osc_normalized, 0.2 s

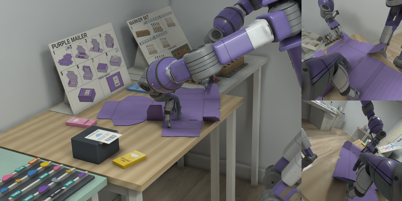R 367 -152 834, 1 10 -99, 13 99 11, 21, tips 17 22 106, 17 72 107, 6 43 74, -10 40 66. L 454 123 796, -13 3 -99, 20 98 1, 46, tips 13 -5 123, 15 -89 124, 6 -44 74, -10 -40 66. Base. Camera 42 1823 1548, 26 -90 -36, -96 -26 -5

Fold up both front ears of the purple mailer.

[-0.018, 0.112, -0.021, 0.000, 0.000, 0.000, 0.57, 0.000, 0.000, 0.000, 0.000, 0.000, 0.000, 0.000, 0.000, 0.000, 0.000, 0.000, 0.000, 0.004, -0.017, 0.048, 0.000, 0.000, 0.000, -0.08, 0.000, 0.000, 0.000, 0.000, 0.000, 0.000, 0.000, 0.000, 0.000, 0.000, 0.000, 0.000, 0.000, 0.000, 0.000]
